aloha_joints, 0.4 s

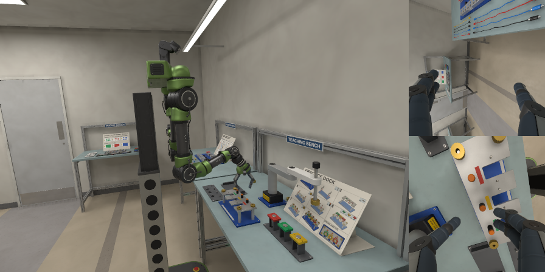R joints -21 -9 112 -24 -71 -142, 450 -121 983, 0 0 -100, -97 26 0, 57, tips 0 -37 146, 12 37 146, -12 37 147. L joints 88 -12 135 0 -108 0, 93 631 1134, 3 82 -58, -2 -58 -82, 126, tips 0 75 145, 12 -74 147, -12 -74 147. Torso joints 801. Base. Camera -92 -1285 1522, 25 96 -16, 96 -26 -6
[1.542, -0.207, 2.348, 0.000, -1.885, -0.007, 1.00, 0.000, 0.075, 0.145, 0.012, -0.074, 0.147, -0.012, -0.074, 0.147, -0.374, -0.150, 1.948, -0.418, -1.235, -2.482, 0.45, 0.000, -0.037, 0.146, 0.012, 0.037, 0.146, -0.012, 0.037, 0.147, 0.801, 0.000, 0.000, 0.000]

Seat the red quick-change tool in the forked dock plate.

[1.540, -0.217, 2.363, -0.001, -1.886, -0.006, 1.00, 0.000, 0.075, 0.145, 0.012, -0.074, 0.147, -0.012, -0.074, 0.147, -0.361, -0.155, 1.951, -0.407, -1.227, -2.492, 0.45, 0.000, -0.038, 0.146, 0.012, 0.037, 0.146, -0.012, 0.037, 0.147, 0.801, 0.002, -0.042, 0.026]
